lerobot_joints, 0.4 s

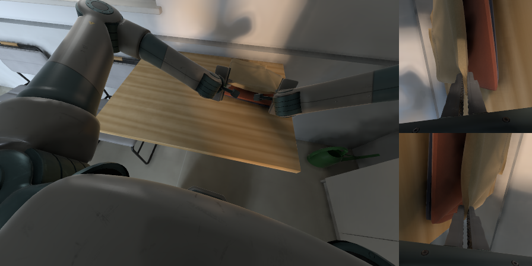R joints 105 30 -128 125 -153 82 30, 685 -184 63, 83 -14 -54, 54 -2 84, 7. L joints 96 28 -116 121 -160 70 20, 691 47 63, 82 -21 -53, -54 3 -84, 8. Torso joints 591. Base. Camera 121 20 501, 49 15 -86, 30 -95 0
{"right_j1.pos": 105.4, "right_j2.pos": 29.9, "right_j3.pos": -128.5, "right_j4.pos": 125.1, "right_j5.pos": -153.2, "right_j6.pos": 82.0, "right_j7.pos": 29.9, "right_grip.pos": 6, "left_j1.pos": 96.1, "left_j2.pos": 27.7, "left_j3.pos": -115.5, "left_j4.pos": 121.0, "left_j5.pos": -160.1, "left_j6.pos": 69.7, "left_j7.pos": 20.0, "left_grip.pos": 6, "t1.pos": 591.5, "forward.pos": 0.0, "left.pos": 0.0, "turn_left.pos": 0.0}

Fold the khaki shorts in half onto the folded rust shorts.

{"right_j1.pos": 104.0, "right_j2.pos": 30.0, "right_j3.pos": -128.8, "right_j4.pos": 127.5, "right_j5.pos": -155.2, "right_j6.pos": 84.8, "right_j7.pos": 31.7, "right_grip.pos": 5, "left_j1.pos": 94.6, "left_j2.pos": 27.7, "left_j3.pos": -115.8, "left_j4.pos": 123.3, "left_j5.pos": -162.3, "left_j6.pos": 72.5, "left_j7.pos": 21.1, "left_grip.pos": 4, "t1.pos": 591.5, "forward.pos": 0.0, "left.pos": 0.2, "turn_left.pos": 0.0}
